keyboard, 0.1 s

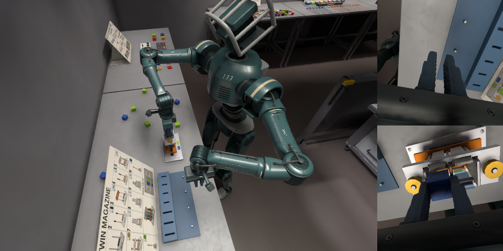R -116 743 631, 0 100 0, -18 0 98, 29. L 33 748 343, 1 100 -2, -98 1 -19, 12. Base. Camera 919, -1 74 67, 100 1 0

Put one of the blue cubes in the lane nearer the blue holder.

R> f3 x6
